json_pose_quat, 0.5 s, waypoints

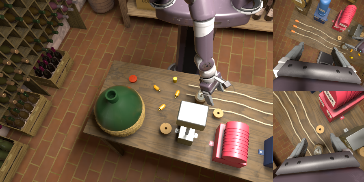R 433 122 163, 17 38 -91, 90 -43 -1, 78. L 308 397 406, 37 6 -93, 17 -99 0, 94. Base. Camera 895 -21 1037, -43 -23 -88, -24 96 -13
{"right": {"position": [0.433, 0.122, 0.163], "rotation": [0.120, -0.828, -0.519, -0.177], "gripper": 0.078}, "left": {"position": [0.308, 0.397, 0.406], "rotation": [0.014, -0.978, -0.084, -0.190], "gripper": 0.094}, "base": [0.000, 0.000, 0.000]}

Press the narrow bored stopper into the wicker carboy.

{"right": {"position": [0.464, 0.167, 0.076], "rotation": [0.101, -0.825, -0.536, -0.151]}}
